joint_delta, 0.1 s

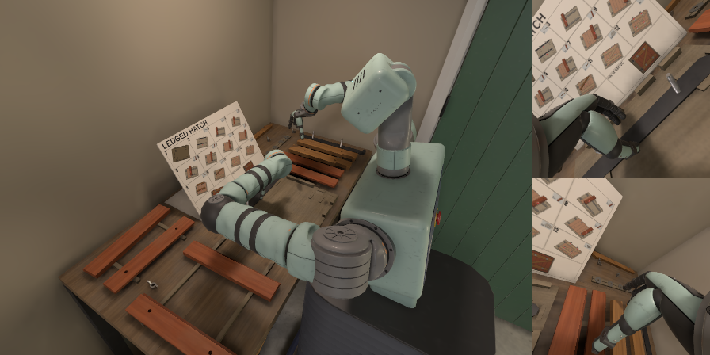R joints 81 101 -59 129 98 -99 117, 479 -359 185, 0 1 -100, 84 -55 0, 61, tips 13 -10 103, 13 89 104, 5 37 63. L joints 91 18 -77 94 76 -111 132, 502 -93 41, 0 0 -100, -100 0 0, 42, tips 12 -12 104, 18 -67 105, 3 -66 105. Torso joints 164. Base. Camera 57 564 713, 41 -68 -60, -85 -52 1

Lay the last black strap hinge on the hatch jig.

R458552485499467537523488t500509500i500490499m500500501 L528544530542566465508527t500514500i500486500m500486500 B500500500
